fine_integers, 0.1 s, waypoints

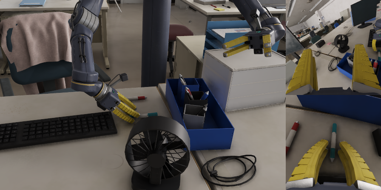R 649 -78 20, -21 71 -68, 96 28 0, 31. L 683 280 302, 79 -61 -7, -60 -75 -27, 110. Camera 1582 -21 614, -88 -2 -48, -4 100 2
64937,-7824,1973,-14446,-19256,-6327,3116,68346,28034,30218,19012,-9487,19443,11012

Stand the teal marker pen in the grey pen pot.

64966,-7798,1491,-14460,-19243,-6350,36,68351,28043,30203,19017,-9484,19442,11015
